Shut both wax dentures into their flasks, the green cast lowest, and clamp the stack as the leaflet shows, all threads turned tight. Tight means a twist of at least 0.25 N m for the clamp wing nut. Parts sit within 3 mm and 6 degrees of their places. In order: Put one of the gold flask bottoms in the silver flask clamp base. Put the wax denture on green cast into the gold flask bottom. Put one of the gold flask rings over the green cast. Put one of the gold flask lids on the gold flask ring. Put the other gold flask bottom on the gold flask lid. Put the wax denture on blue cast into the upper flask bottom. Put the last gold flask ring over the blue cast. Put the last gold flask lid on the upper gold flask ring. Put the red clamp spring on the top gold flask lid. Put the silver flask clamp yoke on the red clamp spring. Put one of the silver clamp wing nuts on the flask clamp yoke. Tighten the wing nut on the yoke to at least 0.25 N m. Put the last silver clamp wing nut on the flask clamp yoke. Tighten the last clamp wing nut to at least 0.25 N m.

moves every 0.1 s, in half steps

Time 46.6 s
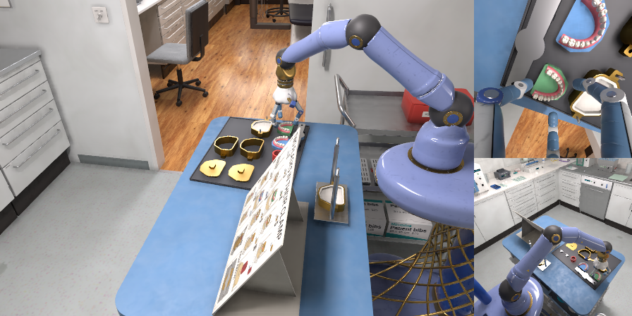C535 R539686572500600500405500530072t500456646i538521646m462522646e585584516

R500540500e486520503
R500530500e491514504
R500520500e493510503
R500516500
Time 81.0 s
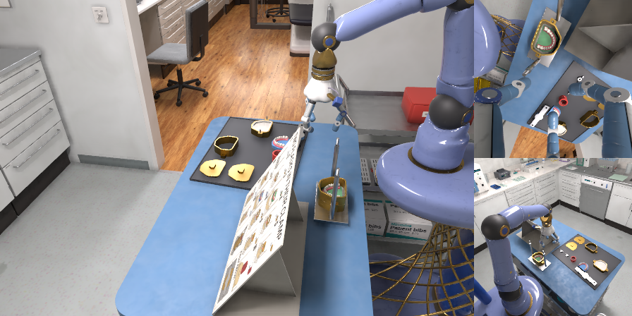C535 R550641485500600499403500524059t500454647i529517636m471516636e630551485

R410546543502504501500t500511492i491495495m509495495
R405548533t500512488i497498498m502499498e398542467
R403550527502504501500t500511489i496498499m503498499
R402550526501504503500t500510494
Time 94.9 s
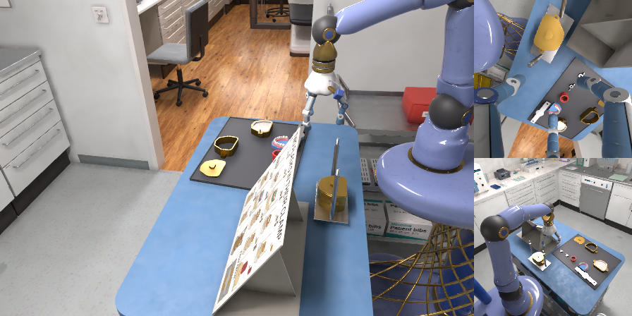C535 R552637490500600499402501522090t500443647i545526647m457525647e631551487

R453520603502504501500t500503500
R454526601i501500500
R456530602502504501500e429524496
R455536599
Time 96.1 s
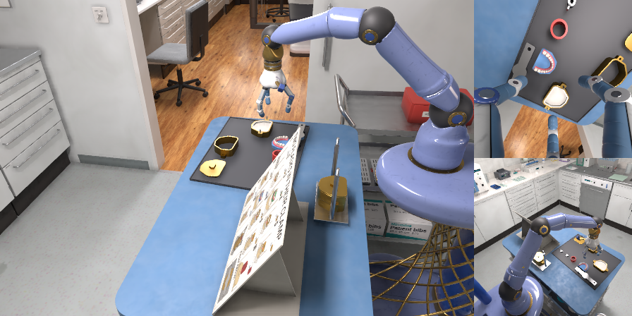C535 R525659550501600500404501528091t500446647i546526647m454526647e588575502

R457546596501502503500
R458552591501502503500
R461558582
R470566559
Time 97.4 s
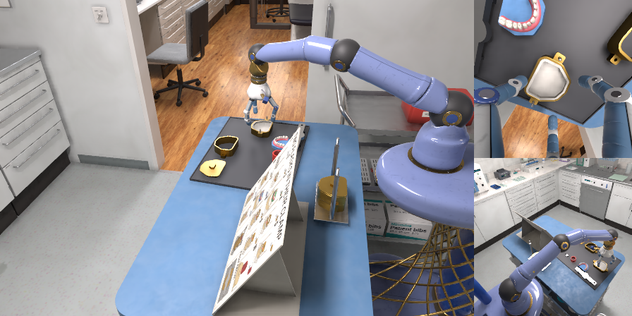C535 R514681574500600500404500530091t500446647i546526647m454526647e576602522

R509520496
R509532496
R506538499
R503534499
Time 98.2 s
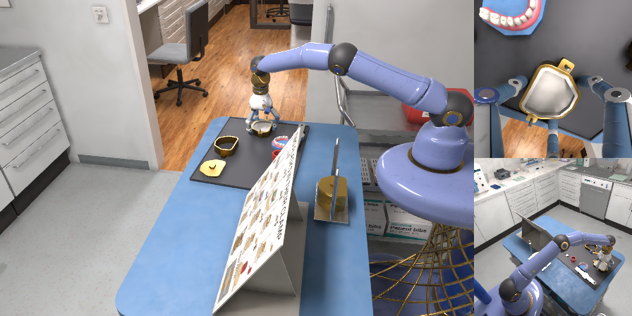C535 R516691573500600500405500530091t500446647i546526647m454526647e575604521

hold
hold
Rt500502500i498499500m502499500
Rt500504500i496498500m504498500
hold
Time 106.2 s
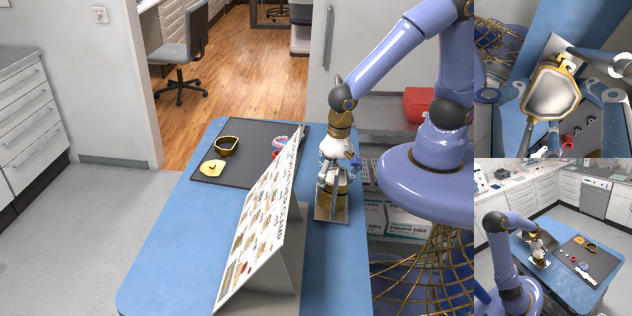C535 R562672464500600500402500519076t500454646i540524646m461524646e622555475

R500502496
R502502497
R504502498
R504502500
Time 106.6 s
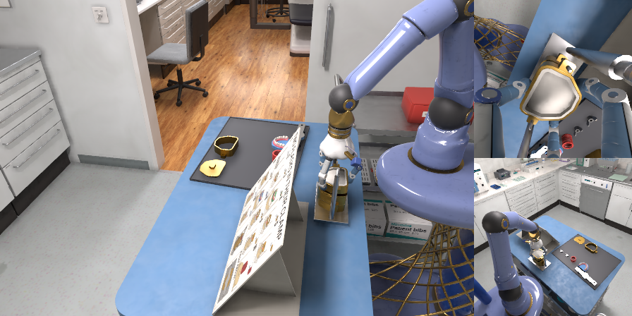C535 R562672464500600500402500519076t500454646i540525646m461524646e622555475

R503502502
R501506503
R499508502
R500508500
R500508500t500526493i464481487
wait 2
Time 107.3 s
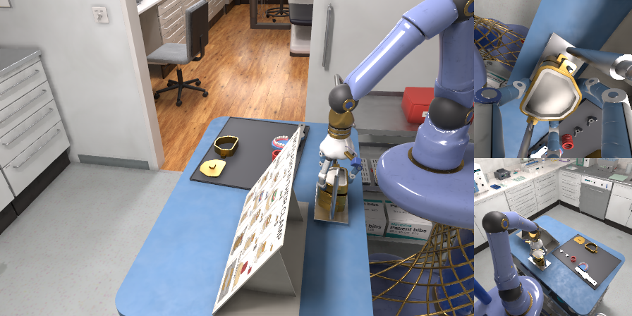C535 R562672464500600500402500519076t500454646i540525646m461524646e622555475

R501504503
R502500504
R501500506
R500500504
R496500502
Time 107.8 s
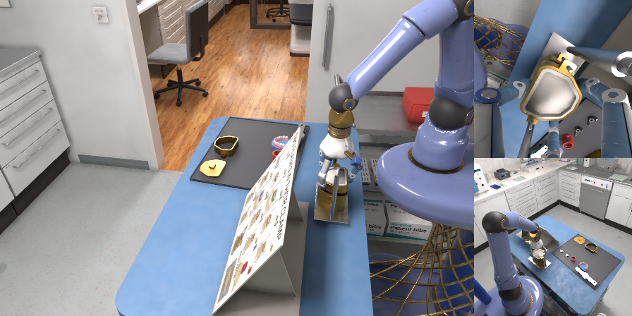C535 R562672464500600500402500519076t500454646i540525646m461524646e623555475

hold
R496500500
R497500498
R498500496
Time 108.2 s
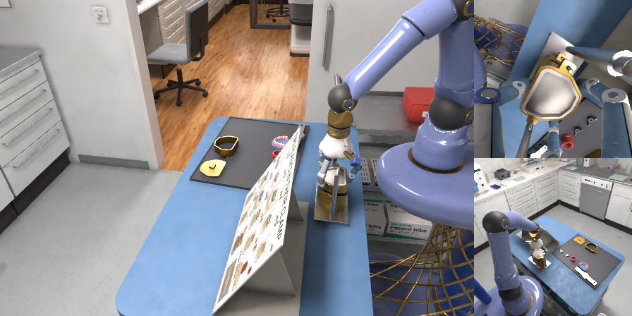C535 R562672464500600500402500519076t500454646i540525646m461524646e622555475

R499500494
R500502496
R505502496
hold
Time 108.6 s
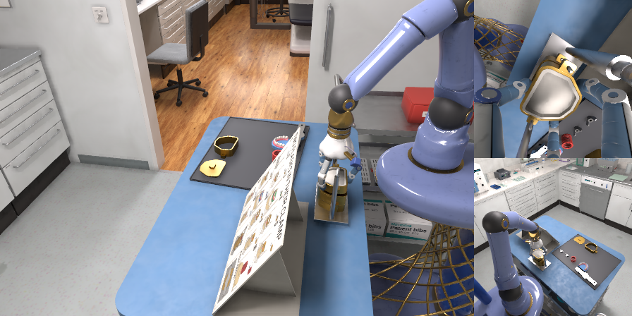C535 R562672464500600500402500519076t500455646i539526646m461524646e622555475

R506502499
R506502501
R505502503
R504502505t500525494i466479487m535481488
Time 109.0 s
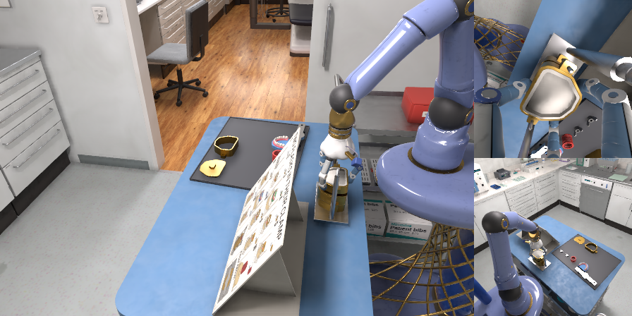C535 R563672464500600500402500519076t500455645i540526646m461524646e623555475

R501502506
R499504502i465479487m536481487
R497502498
hold
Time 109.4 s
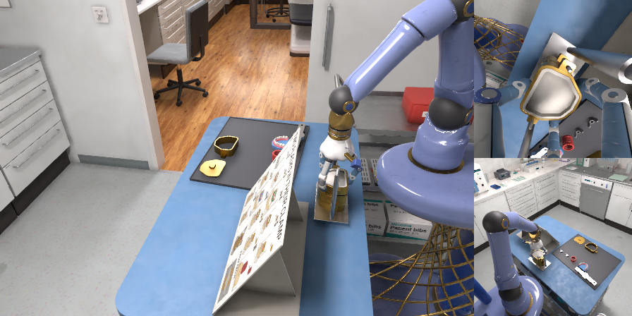C535 R562673464500600500402500519076t500454646i540525646m461524647e622555474

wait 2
R500496500
R500494500
R500496500
R500500500t500520496i472485492m527485492
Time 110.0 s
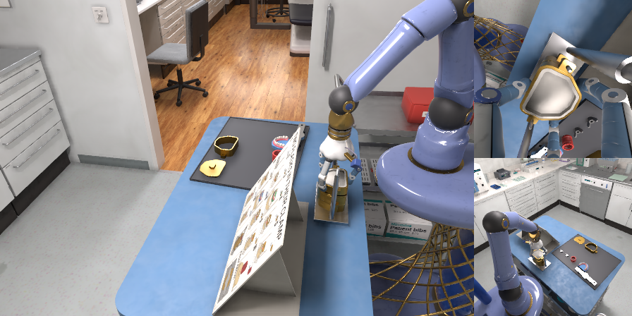C535 R562673464500600500402500519076t500454646i540525646m461524647e622555474

Rt500507499i490495499m510495499
Rt500499500i501500500m499500500
Rt500499500i501500500m499501500
R500498500t500499500i501501500m499501500
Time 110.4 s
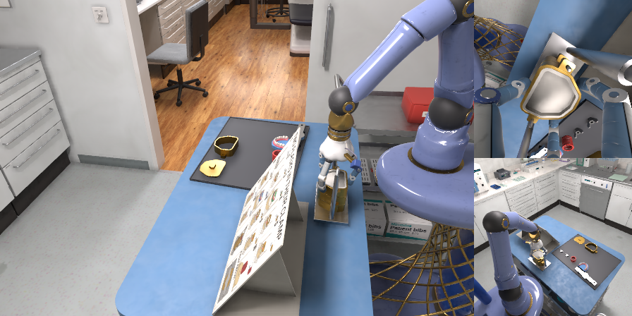C535 R562673464500600500402500519081t500452646i542526647m459525647e622555474

Rt500498500i501501500m499501500
Rt500495500i504502500m495503500
Rt500494500i505502500m495502500
Rt500497501i503501500
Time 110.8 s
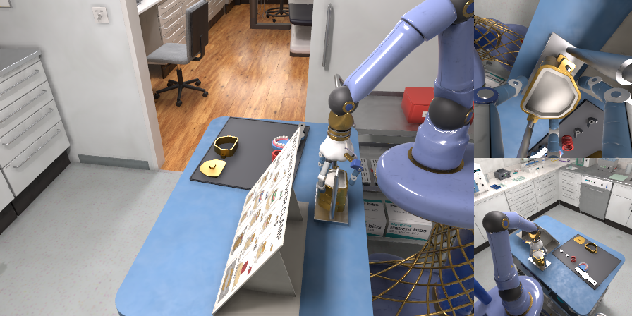C535 R562673464500600500402500519091t500447646i546528647m455527647e622555474

Ri501500500m498500500
Ri500499500
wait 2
R500482500
R500464500
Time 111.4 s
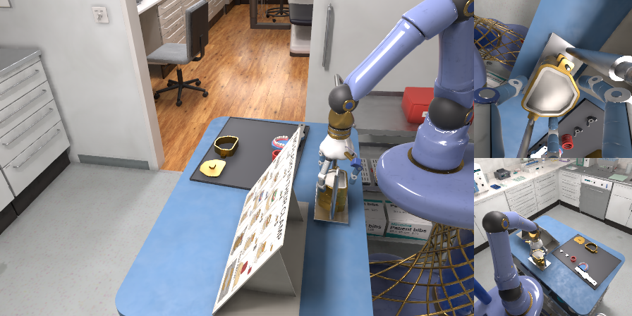C535 R562671464500600500402500519091t500447647i546527647m454527647e622555475

R502436501
R502414501t500502500i498499500m502499500
R500396500500502500500t500508500i496498500m506496500
R499390502t500504500m508495500
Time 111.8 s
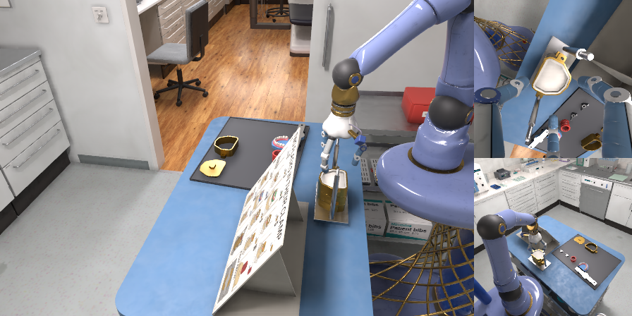C535 R562656464500600500402500520087t500449647i545526647m456526647e631552481

R493390515t500505500i496497500m504497500
R486402534t500504500i496497500m504498500
R471436562i496497500
R459472590501502498500t500502499m504498499
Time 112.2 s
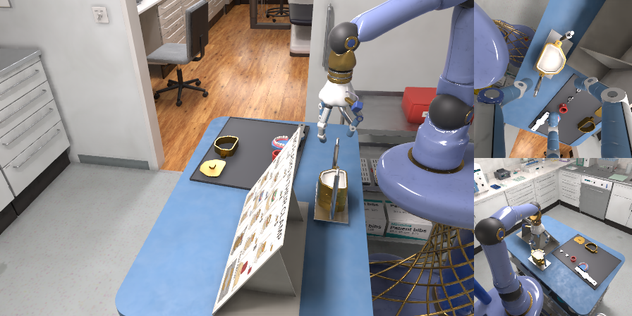C535 R558636473500600500402500520074t500455647i540523647m462523647e636550487

R450496603t500507499i491495499m510494498
R452508604500504500500t500501500i499500500m500500499
R453518603502504501500t500499500m497501500
R454526601502504501500i503502500
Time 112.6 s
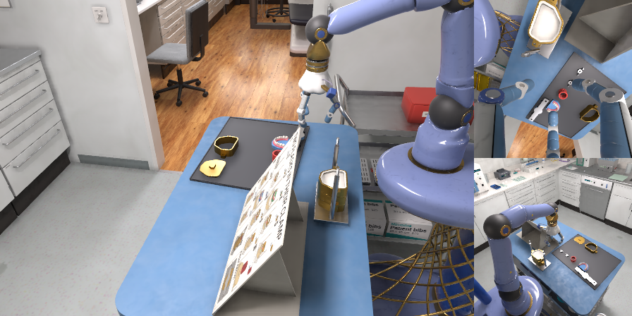C535 R548638495500600499403500523070t500457646i537522647m463521646e628552485

R453534598502504501500
R454542596502504501500
R455550592502504501500e425530500
R456556590502504501500e421536505
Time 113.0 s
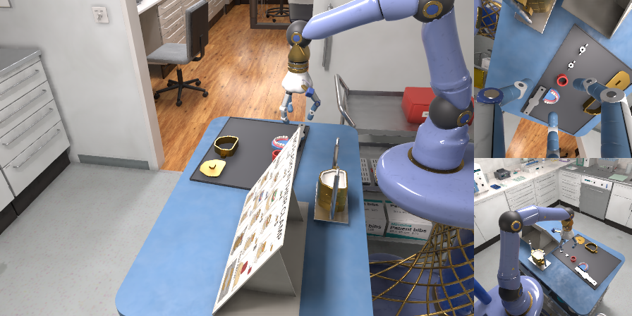C535 R539647515501600499403501526072t500456646i538522646m462522646e612557485

R456558590502504501500
R458560591
R458560591502504504500
R458560587
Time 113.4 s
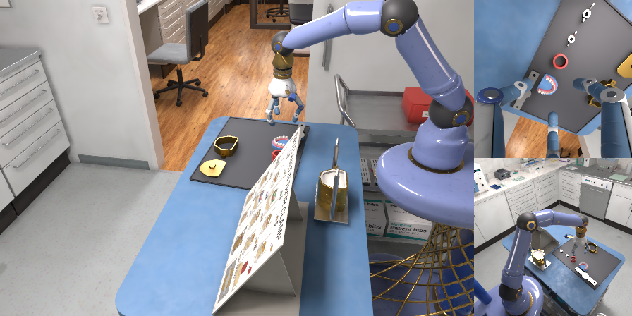C535 R530660534500600500404500528072t500456646i538522646m462522646e596567491

R460566584501504503500
R464572574
R473574551
R484568530
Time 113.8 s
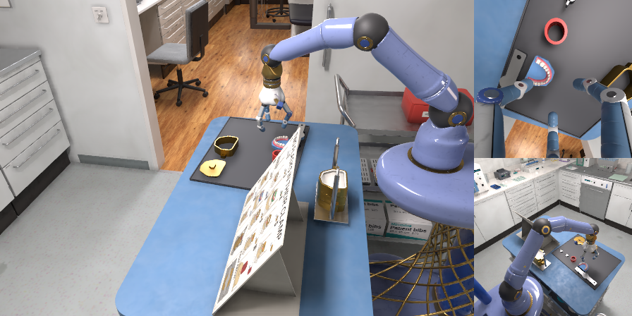C535 R524675547500600499404501530072t500456646i538522646m462522646e584579501

R493552512
R498532503502500501500
R500514500
hold
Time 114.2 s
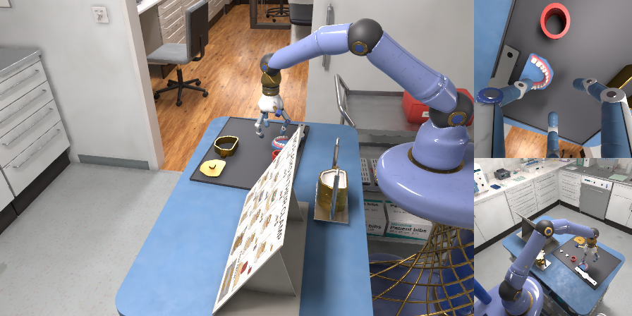C535 R523681548500600500404500530072t500456646i538522646m462522646e581583502

R498502499
hold
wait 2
R496512502
R493526503
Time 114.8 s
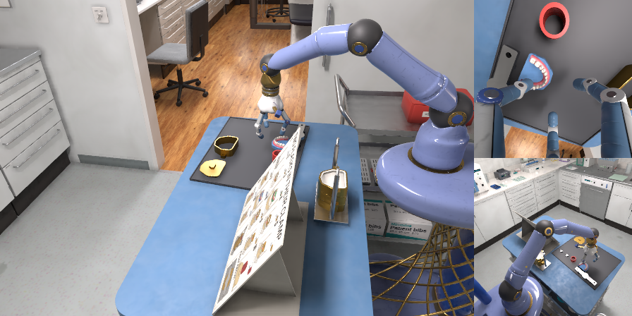C535 R523682548500600500404500530072t500456646i538522646m462522646e581583502

R492538505
R490538505
R476526509
R465510511
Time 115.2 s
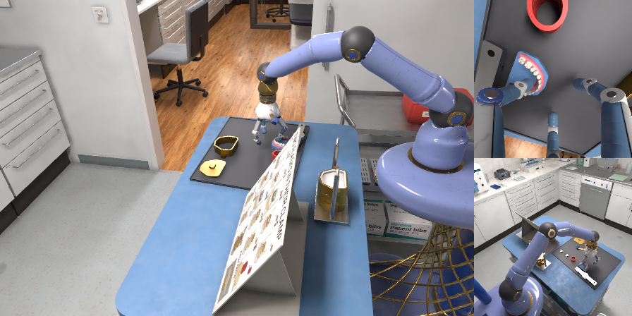C535 R520689549500600500405500530072t500456646i538522646m462522646e578589505

R468502511
R477500507
R492498502
R508498498
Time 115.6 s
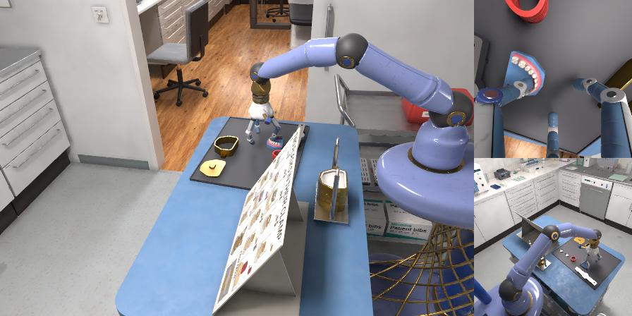C535 R515689551500600500405500530073t500455646i538522646m462522646e575593506

R527498491e512476481
R542498486
R547496484
R543496487
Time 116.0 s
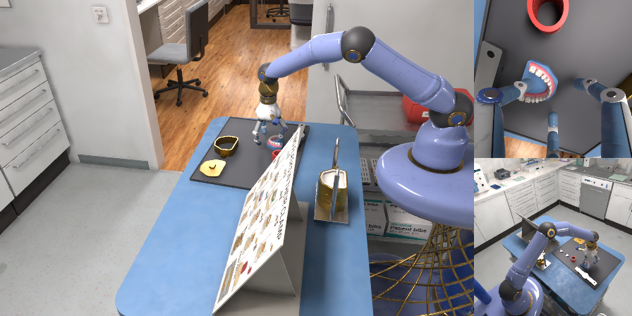C535 R522689548499600500405499530072t500456646i538522646m462522646e579587503

R529498492
R515498495
hold
R503500499
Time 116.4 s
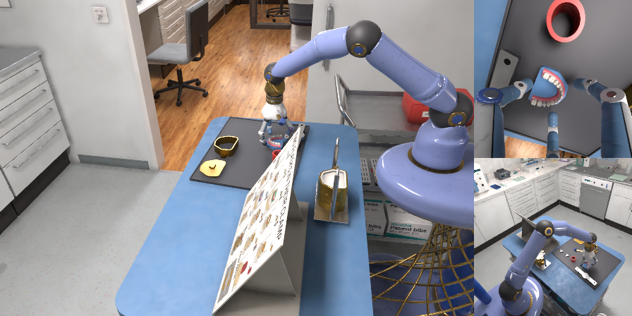C535 R526688547500600500405500530072t500456646i538522646m462522646e581584502

hold
hold
hold
R502508501500494500500
R503514502500488500500
